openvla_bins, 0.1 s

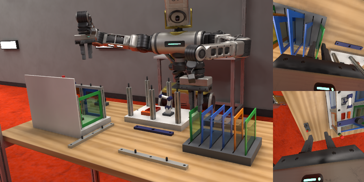R -268 -186 1499, 7 97 24, -56 23 -79, 39. L 227 64 1050, 7 97 24, -83 -8 56, 20. Base. Camera 477, -7 -97 -24

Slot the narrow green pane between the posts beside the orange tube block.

128 128 128 128 128 128 90 129 134 130 128 128 128 46 128 128 128
